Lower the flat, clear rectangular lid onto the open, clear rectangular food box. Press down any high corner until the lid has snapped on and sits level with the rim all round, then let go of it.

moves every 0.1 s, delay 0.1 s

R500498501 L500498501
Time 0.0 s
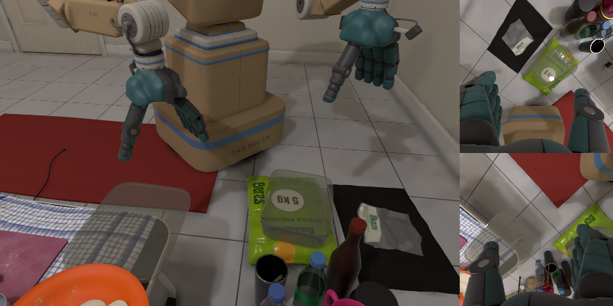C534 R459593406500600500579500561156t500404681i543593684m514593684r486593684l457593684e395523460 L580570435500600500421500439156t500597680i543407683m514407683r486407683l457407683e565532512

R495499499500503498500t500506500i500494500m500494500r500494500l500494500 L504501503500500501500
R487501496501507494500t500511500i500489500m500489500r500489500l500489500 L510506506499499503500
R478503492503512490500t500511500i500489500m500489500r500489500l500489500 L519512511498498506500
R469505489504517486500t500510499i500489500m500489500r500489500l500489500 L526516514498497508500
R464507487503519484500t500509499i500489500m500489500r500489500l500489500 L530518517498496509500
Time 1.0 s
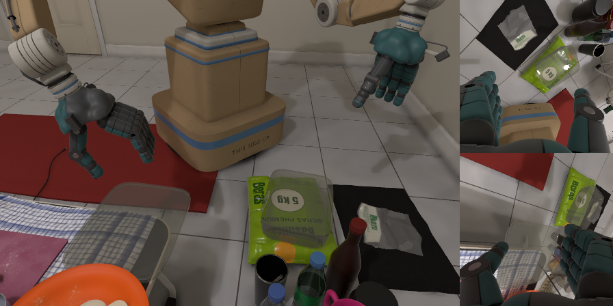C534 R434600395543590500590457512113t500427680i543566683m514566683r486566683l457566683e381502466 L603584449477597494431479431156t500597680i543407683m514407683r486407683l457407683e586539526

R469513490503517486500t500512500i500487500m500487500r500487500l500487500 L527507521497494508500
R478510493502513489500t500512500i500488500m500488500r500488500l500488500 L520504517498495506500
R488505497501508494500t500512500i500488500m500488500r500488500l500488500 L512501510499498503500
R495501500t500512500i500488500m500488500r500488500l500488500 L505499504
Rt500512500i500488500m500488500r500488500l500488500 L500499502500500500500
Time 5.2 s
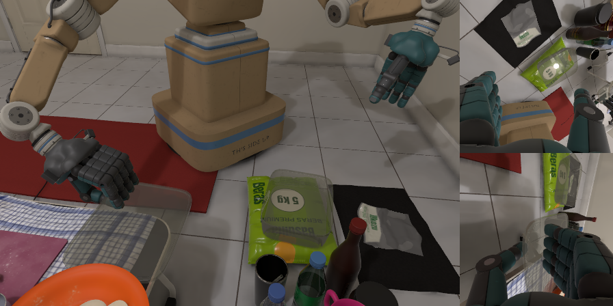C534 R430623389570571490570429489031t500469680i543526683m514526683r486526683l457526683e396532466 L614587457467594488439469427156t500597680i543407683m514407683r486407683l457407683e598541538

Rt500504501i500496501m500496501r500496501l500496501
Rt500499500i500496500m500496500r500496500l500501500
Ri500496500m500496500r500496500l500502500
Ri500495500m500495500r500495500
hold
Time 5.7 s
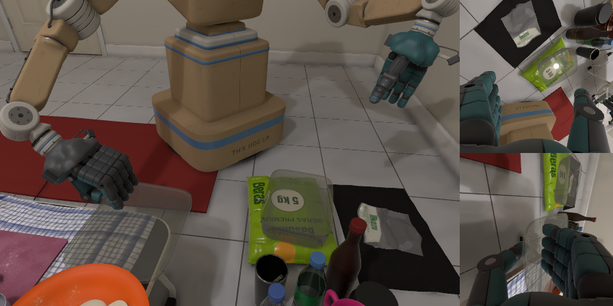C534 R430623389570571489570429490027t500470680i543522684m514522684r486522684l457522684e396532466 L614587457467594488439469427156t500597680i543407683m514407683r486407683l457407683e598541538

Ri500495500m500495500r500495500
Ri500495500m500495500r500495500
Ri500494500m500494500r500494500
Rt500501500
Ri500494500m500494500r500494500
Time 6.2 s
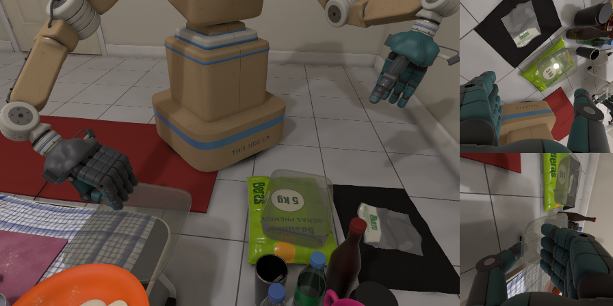C534 R430623389570570489570429490026t500468681i543520684m514520684r486520684l457520684e396532466 L614587457467594488439469427156t500597680i543407683m514407683r486407683l457407683e598541538

Rt500501500m500494500r500494500
Ri500493499m500493499r500493499
hold
Rr500498499
hold
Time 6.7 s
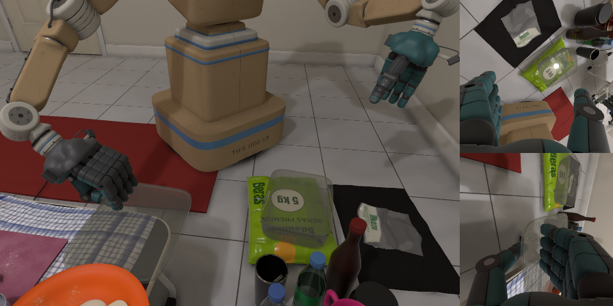C534 R430623389570570489570429490026t500467681i543518684m514518684r486518684l457518684e396533466 L614587457467594488439469427156t500597680i543407683m514407683r486407683l457407683e598541538

hold
hold
hold
Rt500503499i500498499m500498499l500498499
Rt500508498i500496499m500496499r500496499l500496499
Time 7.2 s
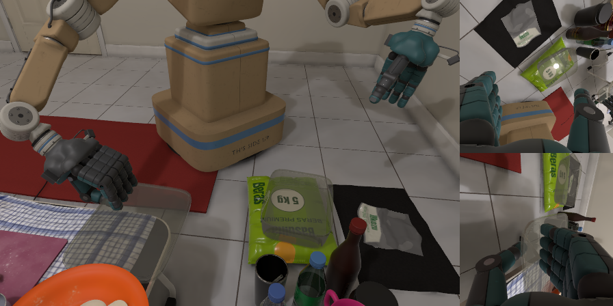C534 R430623389570570489570429490026t500467681i543518684m514518684r486518684l457518684e396533466 L614587457467594488439469427156t500597680i543407683m514407683r486407683l457407683e598541538

Rt500513496i500494498m500494498r500494498l500494498
Rt500514496
Ri500494498m500494498r500494498l500494498
hold
Rr500493498l500493498
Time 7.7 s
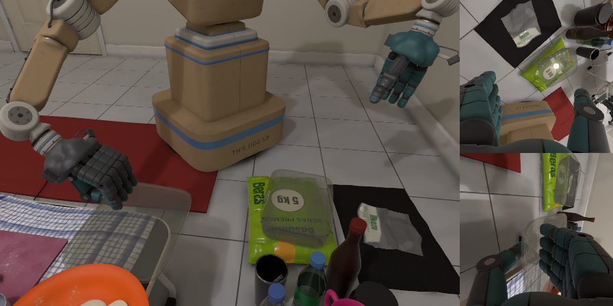C534 R430623389571570489569428491022t500470680i543518684m514518684r486518684l457518684e396533467 L614587457467594488439469427156t500597680i543407683m514407683r486407683l457407683e598541538

hold
hold
hold
hold
hold
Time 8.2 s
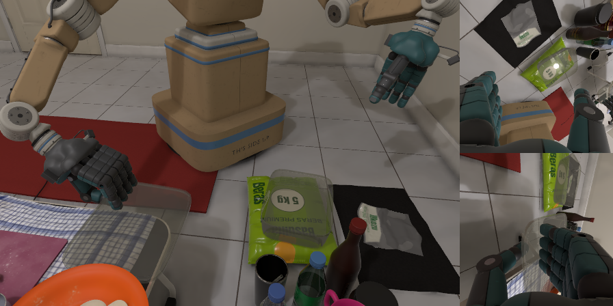C534 R430623389571569489569428491021t500470680i543517684m514517684r486517684l457517684e396533467 L614587457467594488439469427156t500597680i543407683m514407683r486407683l457407683e598541538

hold
R501492505502501501500t500512496m500493497r500493497l500493497
R502485508502502499500t500514496i500493497r500492497l500492497
R503476512502502497500r500492497l500492497
R505469514502501496500i500494498m500494498l500492498
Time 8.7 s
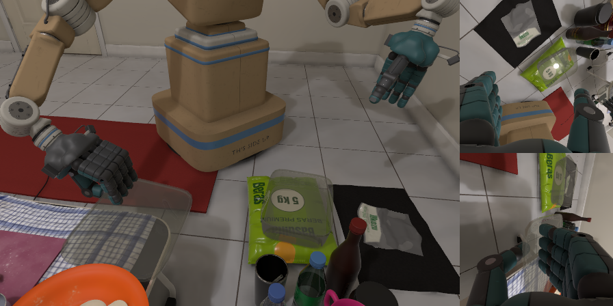C534 R431617392573567488567426490014t500475678i543515683m514515682r486515683l457515683e390529471 L614587457467594488439469427156t500597680i543407683m514407683r486407683l457407683e598541538

R509463514501501494500i500494498m500494498r500493498l500493498
R513460511500501492500t500508498i500495499m500494499r500493498l500493498
R517457507499500490500i500496499m500495499
R522456504499499490500t500505499i500496499m500496499r500495499l500495499
R527460505499500490500t500505499m500496499
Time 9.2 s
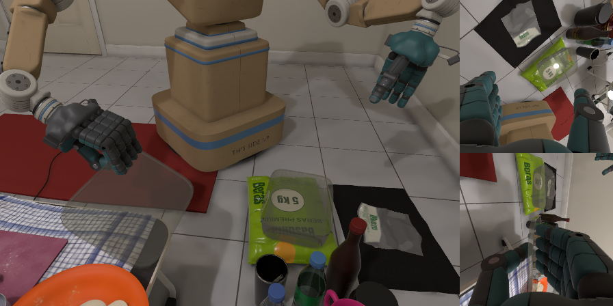C534 R438599397581558487557418489001t500482677i543509681m514509681r486509681l457509681e380517475 L614587457467594488439469427156t500597680i543407683m514407683r486407683l457407683e598541538

R532467508498500491500i500497499r500496499l500496499
R537479515498501492500i500496499m500496499r500496499l500496499
R543490521499501493500r500495499l500495499
R546499524499501493500t500505499i500496499m500495499
R546504525498501493500i500496499
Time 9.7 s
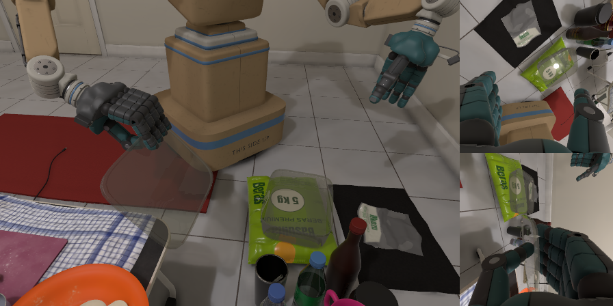C534 R461589405588545485544411490000t500482677i543507682m514507682r486507682l457507682e375511479 L614587457467594488439469427156t500597680i543407683m514407683r486407683l457407683e598541537

R546508525498501492500i500495498
R545512525498501493500t500506499m500495498
R544518524499501494500
R543522523499501494500i500495498r500496499
R542524523499501494500i500494498m500495498l500496499
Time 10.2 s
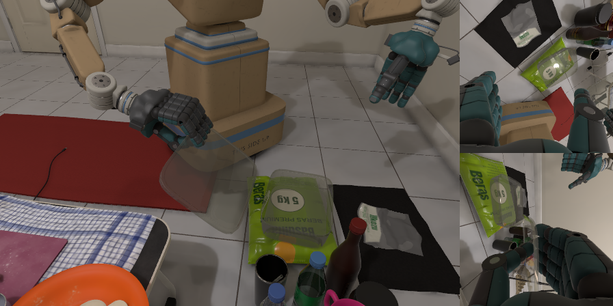C534 R485597418593533481532405492000t500482678i543507682m514507682r486507682l457507682e384536492 L614587457467594488439469427156t500597680i543407683m514407683r486407683l457407683e598541537

R542524524499501495500
R542523524499501496500
R542523524499501496500t500507498i500493497m500494497r500495498l500495498
R542522525499501498500
R543520527500501499500
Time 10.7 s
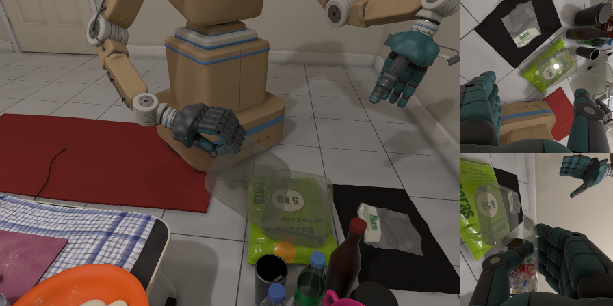C534 R506610429595524478523403493000t500482678i543506682m514506682r486506682l457506682e400555505 L614587457467594488439469427156t500597680i543407683m514407683r486407683l457407683e598541537

R543518527500501500500
R542518527
R541517526501501501500
R538515524
R530511520500500501500i500492496m500493497r500496499l500496499
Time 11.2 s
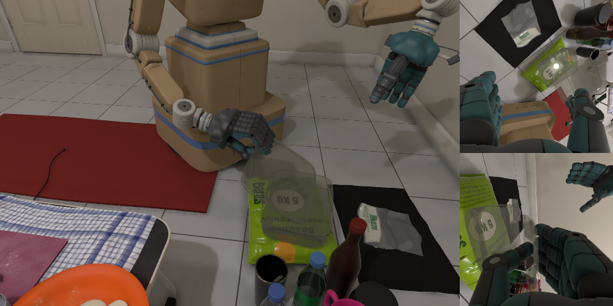C534 R529620443594524475522403492000t500482678i543506682m514506682r486506682l457506682e421567520 L614587457467594488439469427156t500597680i543407683m514407683r486407683l457407683e598541537

R520507514500500501500
R511503507
hold
hold
hold
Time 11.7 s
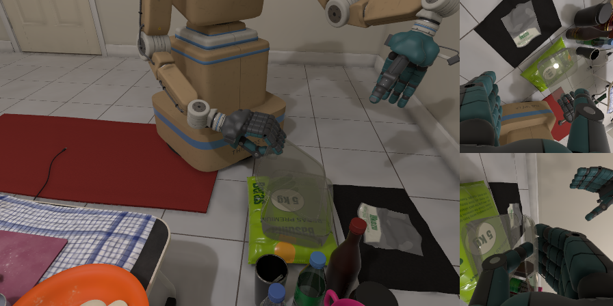C534 R537623448594524475523403492000t500482678i543506682m514506682r486506682l457506682e430569525 L614587457467594488439469427156t500597680i543407683m514407683r486407683l457407683e598541537

hold
Rt500507499i500491495
R499499501
R499499500
Ri500490495m500492496
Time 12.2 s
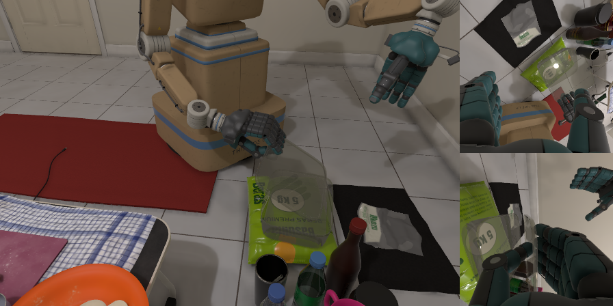C534 R537623448594525475523403492000t500482679i543506682m514506682r486506682l457506682e430569525 L614587458467594488439469427156t500597680i543407683m514407683r486407683l457407683e598541537

R500499500
hold
hold
R499508500500497500500t500506498i500491495r500497499l500498499
R497518499500495500500t500505499i500492496m500493497r500498500l500498500
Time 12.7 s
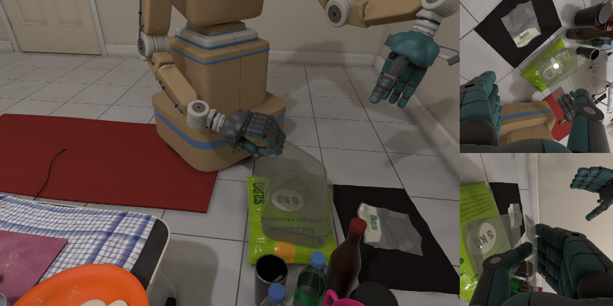C534 R537624448594524475523403492000t500482679i543506682m514506682r486506682l457506682e430569524 L614587457467594488439469427156t500597680i543407683m514407683r486407683l457407683e598541537

R496523499500496500500t500504499i500493496r500499500l500499500
R497523501500498501500i500493497m500494497
R495523502500499503500i500494497
R492523503500499505500t500503499i500495497m500495497r500499500l500499500
R491522503501500508500t500501500i500498499m500498499r500499500l500499500
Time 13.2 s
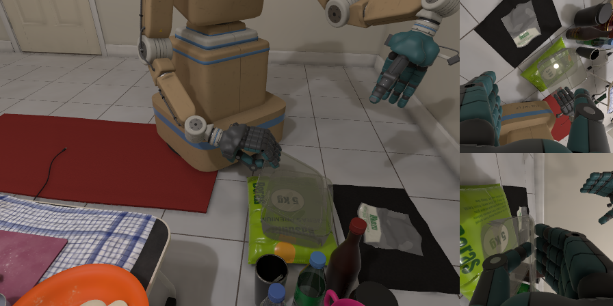C534 R534637448594527481526404493000t500481679i543506683m514506683r486506683l457506683e433570517 L614587457467594488439469427156t500597680i543407683m514407683r486407683l457407683e598541537

R492520502501500510500t500499500i500501500m500501500r500501500l500501500
R494516502501500510500i500502500m500502500r500502500l500502500
R496514501501500510500t500499499i500502500m500502500r500502500l500502500
R498514502501500510500t500499500i500503500m500503500r500503500l500503500
R498513501501500510500t500495500i500508500m500508500r500508500l500507500
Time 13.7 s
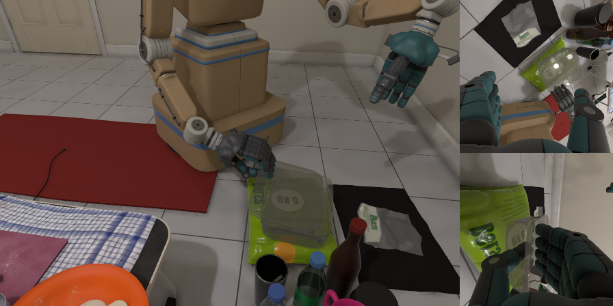C534 R531649449588544482543410491006t500477680i543509683m514509683r486509683l457509683e434570516 L614587458467594488439469427156t500597680i543407683m514407683r486407683l457407683e598541537

R495508501501500508500t500488500i500511499m500511499r500511499l500510499
R492504502501500505500t500481499i500520499m500520499r500520499l500519499
R484501505501500505500t500477499i500526500m500525500r500520500l500520500
R476499505501500506500t500496500i500507501m500507501r500507501l500507501
R472498498502501510500t500498500i500504501m500504501r500504501l500504501
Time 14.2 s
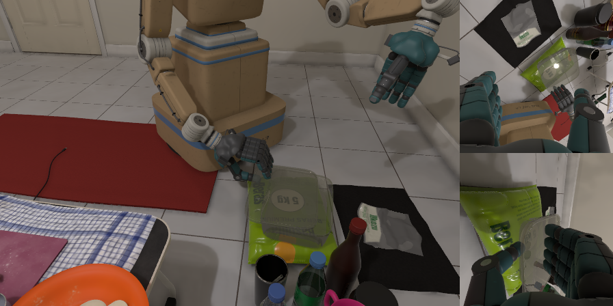C534 R525652451582554483553416489046t500459680i543531683m514531683r486531683l457531683e432570518 L614587457467594488439469427156t500597680i543407683m514407683r486407683l457407683e598541537

R472498490504502514500t500497501i500505501m500505501r500505501l500505501
R472497484504503516500
R472498482504503517500t500497500i500505500m500505500r500505500l500505500
R476501482504503517500t500501500
R480506483504502516500t500503500
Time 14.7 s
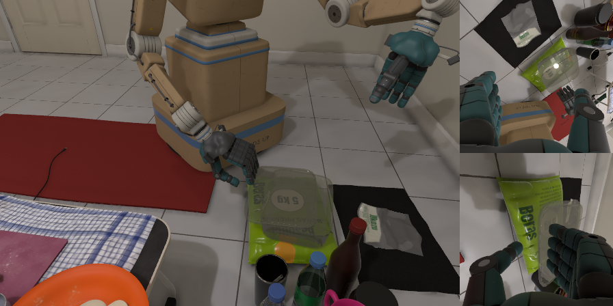C534 R508653443561578484575437480053t500457680i543536683m514536683r486536683l457536683e423567515 L614587457467594488439469427156t500597680i543407683m514407683r486407683l457407683e598541537

R487511486503501513500
R493514490503500511500
R498508495
R500501499500500502500
Rt500501500
